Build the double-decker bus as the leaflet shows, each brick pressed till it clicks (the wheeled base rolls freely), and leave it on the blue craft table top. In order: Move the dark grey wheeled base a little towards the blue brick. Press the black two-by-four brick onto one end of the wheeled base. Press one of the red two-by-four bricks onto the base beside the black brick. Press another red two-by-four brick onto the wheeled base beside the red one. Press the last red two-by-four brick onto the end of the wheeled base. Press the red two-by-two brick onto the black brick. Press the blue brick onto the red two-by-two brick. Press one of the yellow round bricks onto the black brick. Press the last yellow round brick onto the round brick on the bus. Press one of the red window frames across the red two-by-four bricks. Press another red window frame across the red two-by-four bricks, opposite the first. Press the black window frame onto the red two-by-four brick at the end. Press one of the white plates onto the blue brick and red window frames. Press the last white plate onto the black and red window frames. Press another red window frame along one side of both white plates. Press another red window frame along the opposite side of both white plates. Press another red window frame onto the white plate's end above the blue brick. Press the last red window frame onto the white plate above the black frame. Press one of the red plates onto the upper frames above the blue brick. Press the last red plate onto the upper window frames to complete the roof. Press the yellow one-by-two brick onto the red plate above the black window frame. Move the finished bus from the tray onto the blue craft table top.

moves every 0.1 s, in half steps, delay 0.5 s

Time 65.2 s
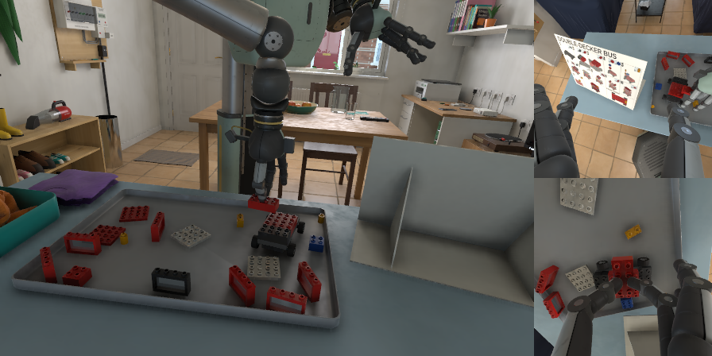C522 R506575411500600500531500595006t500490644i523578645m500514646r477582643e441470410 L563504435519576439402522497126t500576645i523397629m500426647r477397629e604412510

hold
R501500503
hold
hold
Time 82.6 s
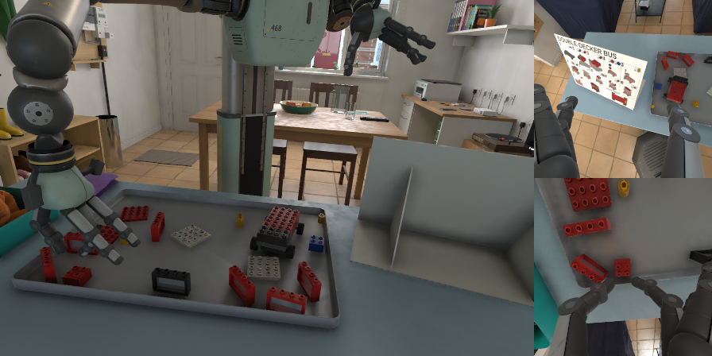C522 R421584362500600500599500484024t500479645i523603629m500520646r477600632e407474425 L563504435519576439402522497126t500576645i523397629m500426647r477397629e605412511

R500528500
R502528501
R500526504
R501518503
R501512503
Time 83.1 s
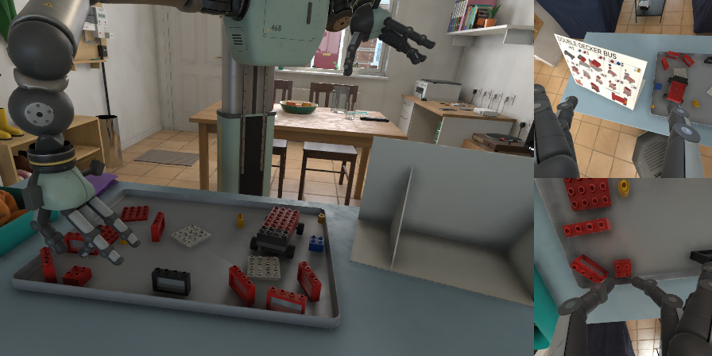C522 R420586362500600500599500484024t500479645i523603629m500520646r477600632e408475425 L563504435519576438402522497126t500576645i523397629m500426647r477397629e605412511

R501504503
hold
hold
Rt500502500m500499500r500503497
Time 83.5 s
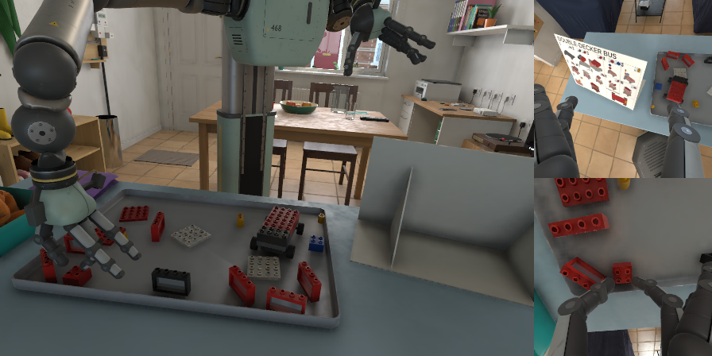C522 R420592362500600500599500484024t500479645i523603629m500520646r477600632e410478423 L563504435519576439402522497126t500576645i523397629m500426647r477397629e605412511

Rt500505500m500495500
hold
Rt500505500m500495500r500503497
Rt500505500m500495500
Rt500505500m500498500
Rt500505500m500501500
